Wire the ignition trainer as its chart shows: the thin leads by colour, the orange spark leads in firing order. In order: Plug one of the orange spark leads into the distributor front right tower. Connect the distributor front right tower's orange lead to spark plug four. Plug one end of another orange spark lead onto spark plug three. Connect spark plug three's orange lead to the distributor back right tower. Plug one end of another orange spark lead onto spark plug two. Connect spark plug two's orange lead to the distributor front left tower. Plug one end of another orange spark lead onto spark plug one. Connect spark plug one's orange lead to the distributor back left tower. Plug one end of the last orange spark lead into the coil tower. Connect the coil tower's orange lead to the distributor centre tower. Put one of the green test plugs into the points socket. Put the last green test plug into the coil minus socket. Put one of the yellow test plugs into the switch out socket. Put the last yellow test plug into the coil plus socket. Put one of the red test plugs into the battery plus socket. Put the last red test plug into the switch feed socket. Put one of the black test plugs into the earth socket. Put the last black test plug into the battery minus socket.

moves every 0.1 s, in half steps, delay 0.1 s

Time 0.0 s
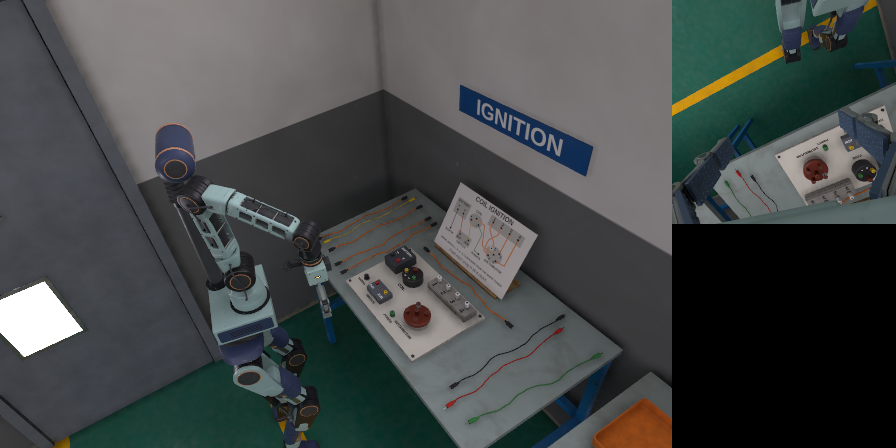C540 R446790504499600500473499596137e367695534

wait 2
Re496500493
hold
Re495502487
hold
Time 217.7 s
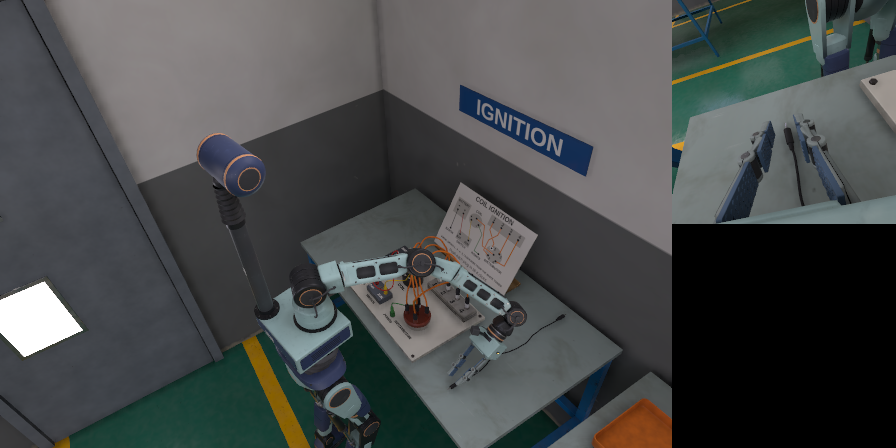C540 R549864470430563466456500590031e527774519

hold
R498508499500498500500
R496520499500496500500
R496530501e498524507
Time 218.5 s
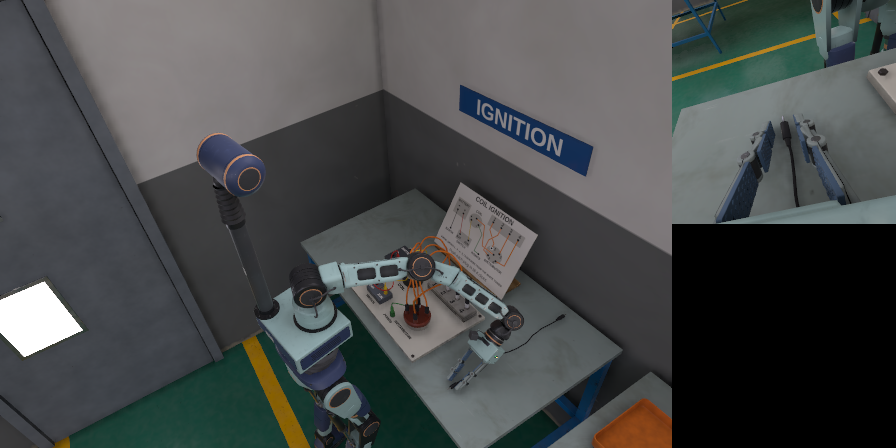C540 R548871470431563464453500588031e526780520

hold
R501504502
hold
hold
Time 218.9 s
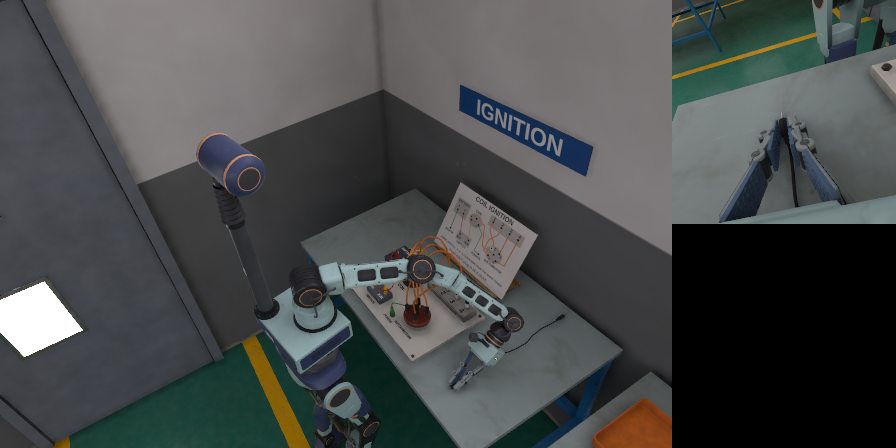C540 R548873470431563464453499588012e526782519

hold
hold
R505478503500498500500
R513452509500492500500
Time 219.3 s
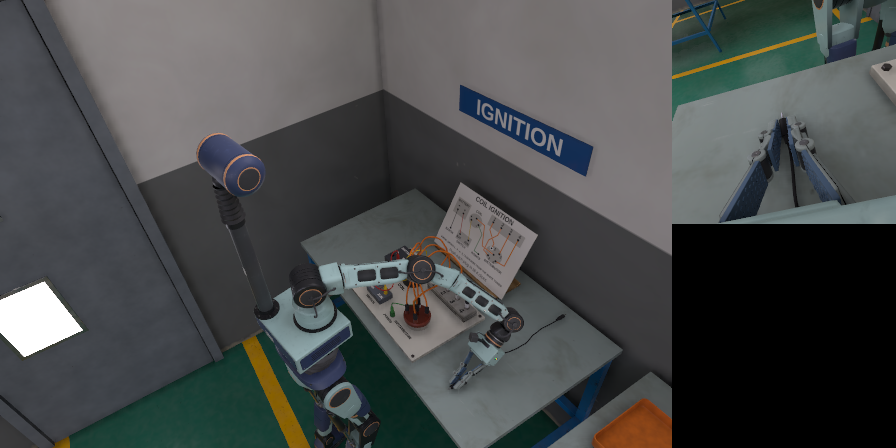C540 R548873470431563464453499588011e526782519

R525428518499480498500
R538416525500468500500
R552404534500458500500
R560400538500452500500
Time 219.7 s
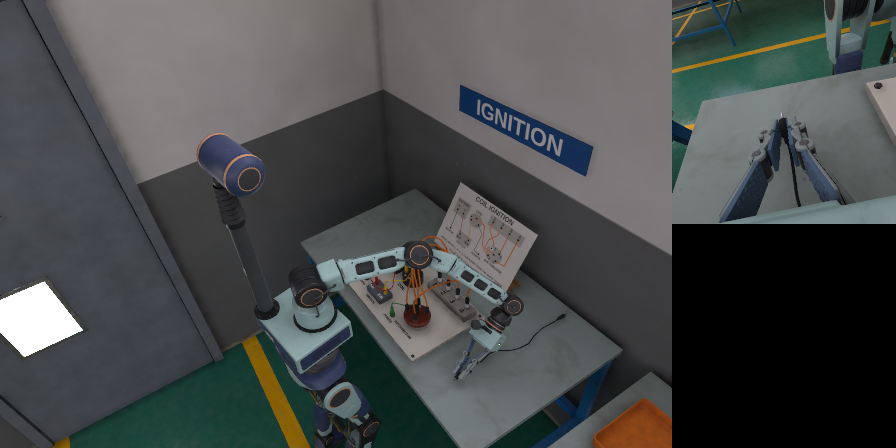C540 R554859473437564455441499581011e525770527

R562400540502448499500e467432571
R564400539502450499500
R566396539501450498500
R563398535501452498500
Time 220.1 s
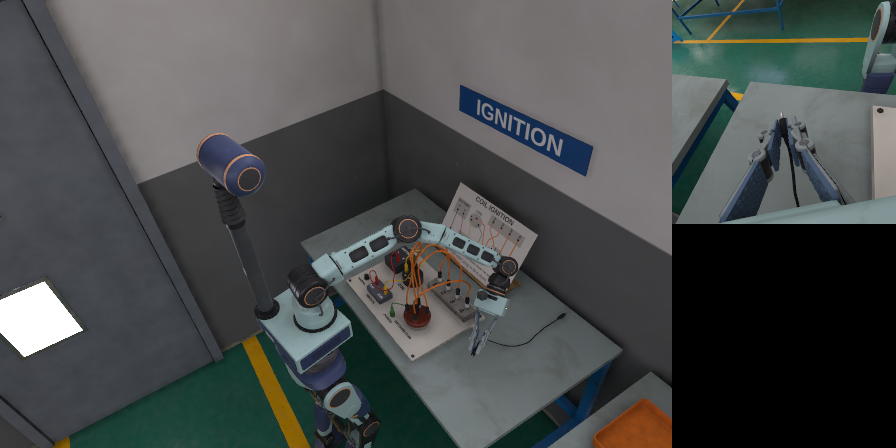C540 R567838482458565437416498554011e518755541

R561394536500452500500
R561392536500452500500
R560392534500452500500
R562390533499452498500e456436514
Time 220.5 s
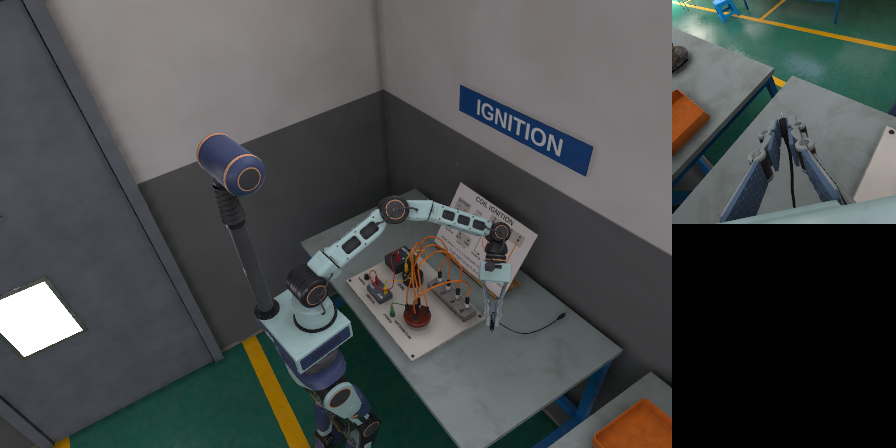C540 R581815490484566427402499521011e509739548

R558394532499452498500e457440509
R558390532499452498500e457438501
R558386532498452499500e459440494
R555388529496452499500
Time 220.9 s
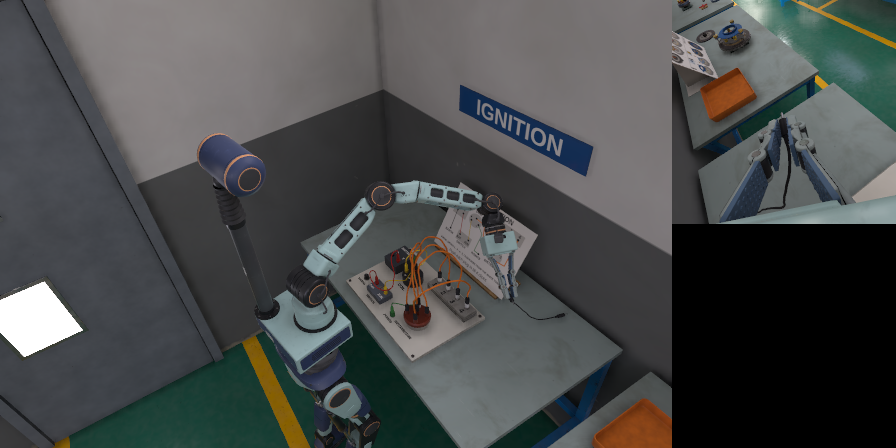C540 R594791497511567427401499484011e500725549

R554388531495452497500
R551388530495452497500
R551386530495452495500
R551386528495454495500
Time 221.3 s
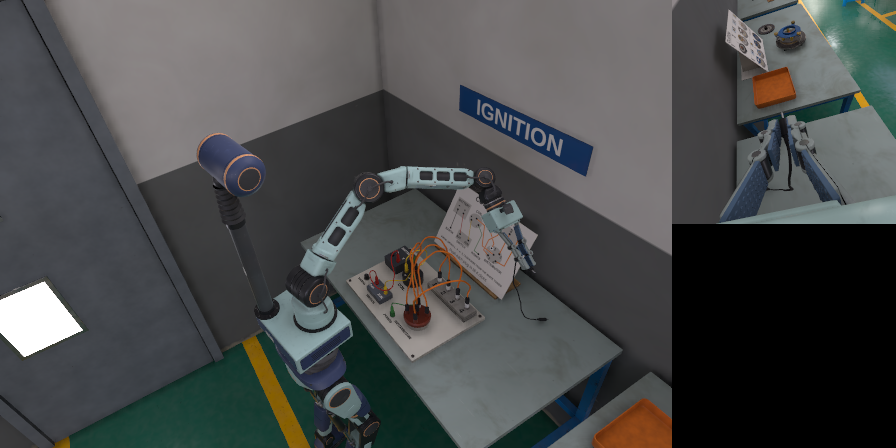C540 R606767504537565434413499450011e492713545

R551382528495452495500
R545386523494456493500
R536396520496464493500
R527412518497472495500
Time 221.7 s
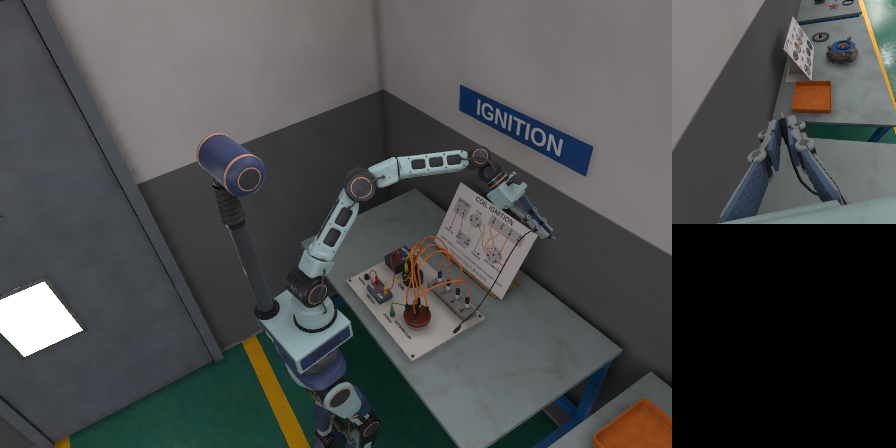C540 R616742510560561448435499424011e487704537

R518432512497482497500
R510452506499490496500
R505474503
hold
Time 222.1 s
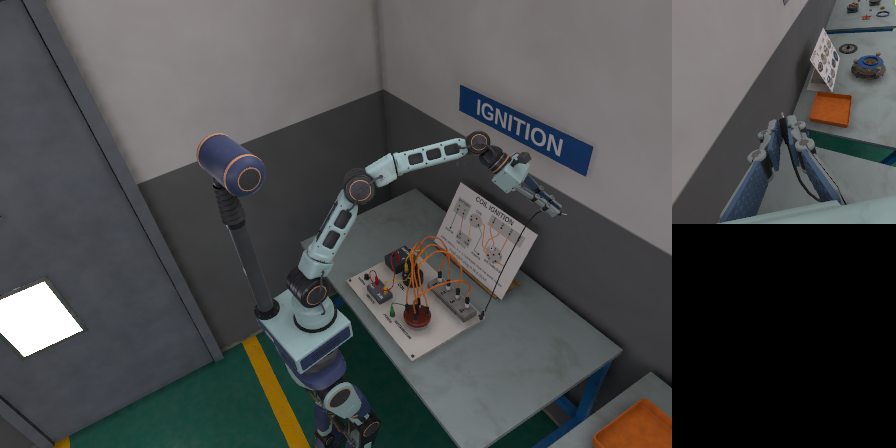C540 R621728513568559456447499415011e487702532

hold
hold
hold
hold
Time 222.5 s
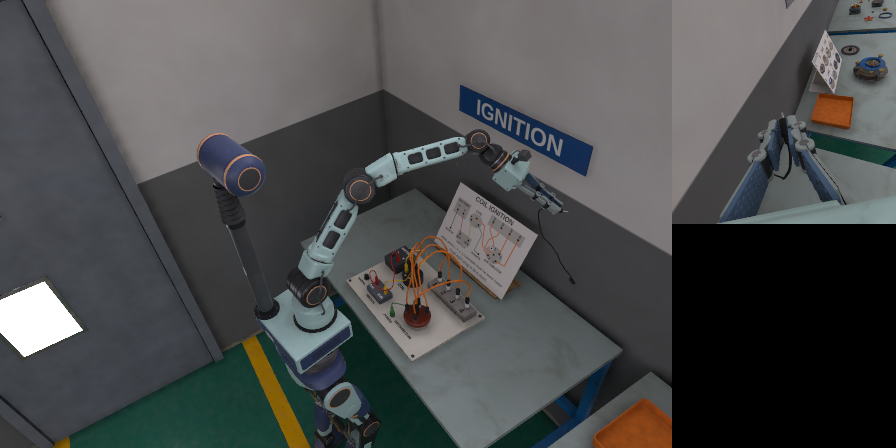C540 R621726513569558457447499415011e487702531

hold
hold
hold
hold
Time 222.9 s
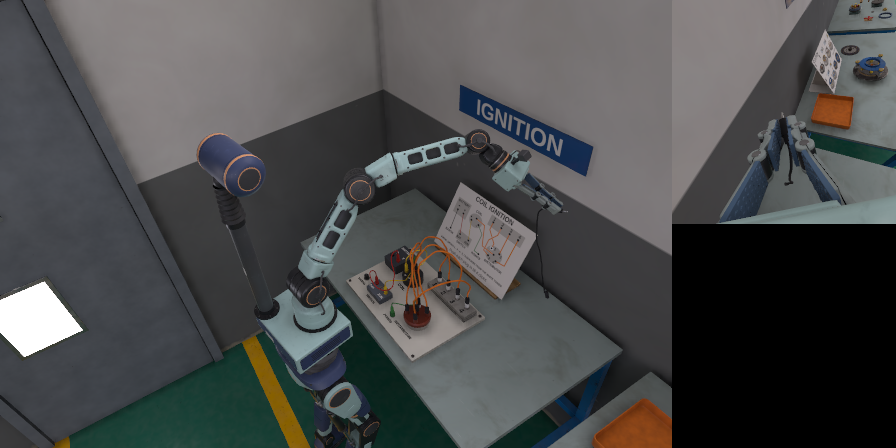C540 R621726513569558457447499415011e487702531

hold
hold
hold
hold
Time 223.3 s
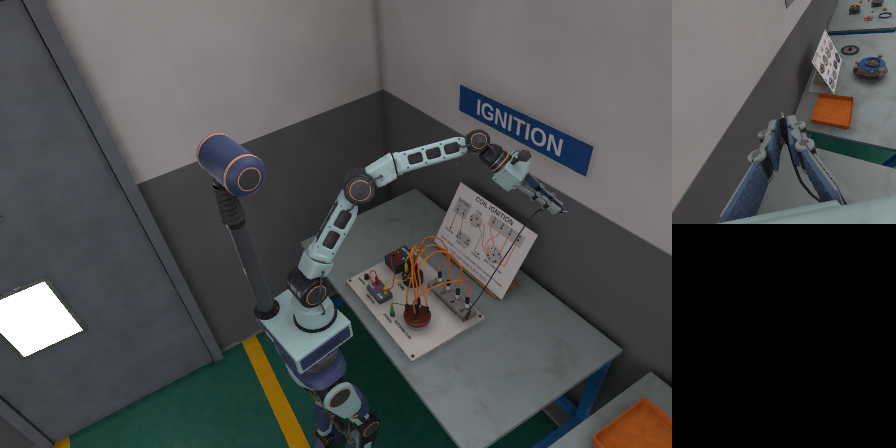C540 R621726513569558457447499415011e487702531

hold
hold
hold
hold
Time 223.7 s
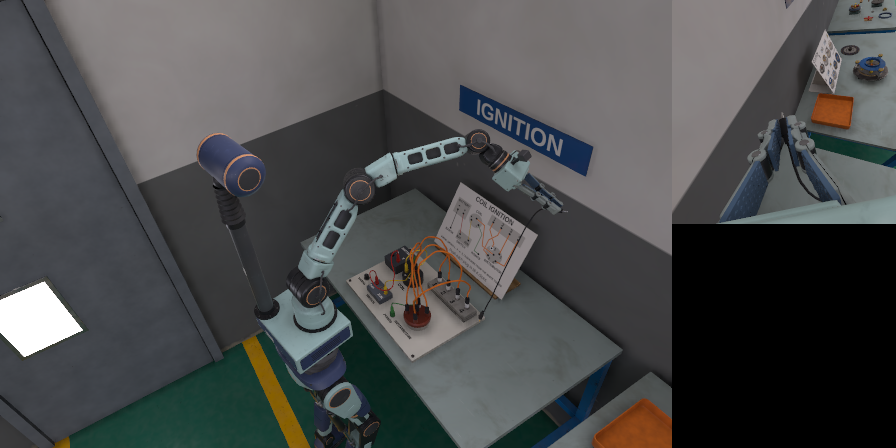C540 R621726513569558457447499415011e487702531

hold
hold
hold
hold
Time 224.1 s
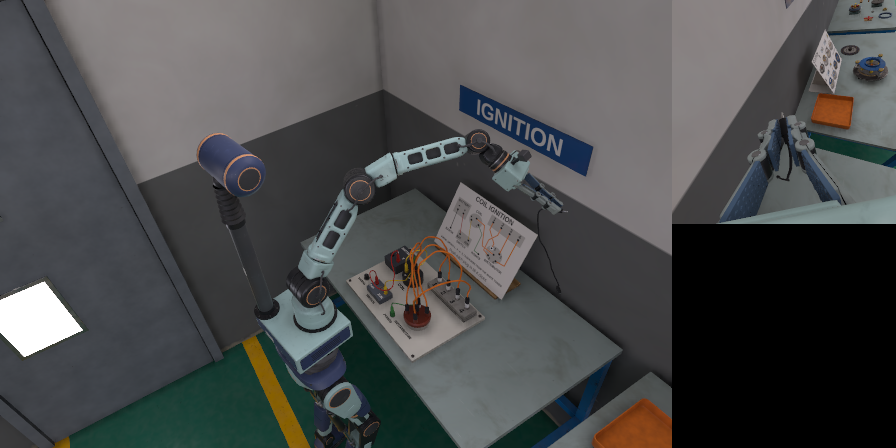C540 R621726513569558457447499415011e487702531

hold
hold
hold
hold
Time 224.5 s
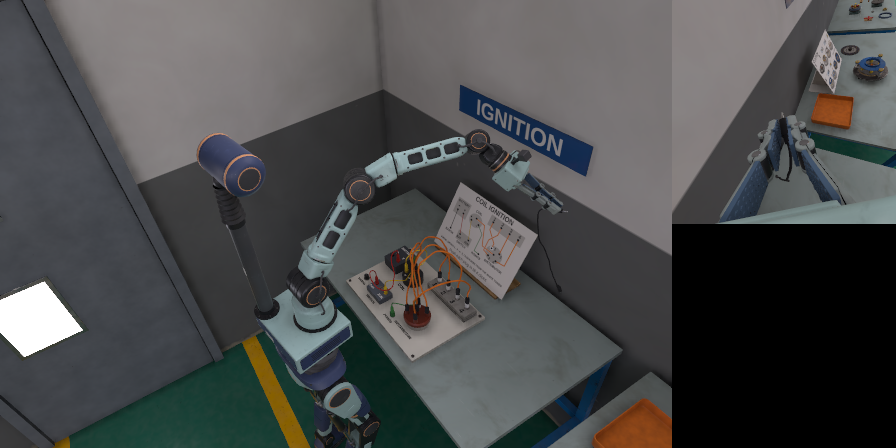C540 R621726513569558457447499415011e487702531

hold
hold
R500478515498498499500
R498456532496496493500
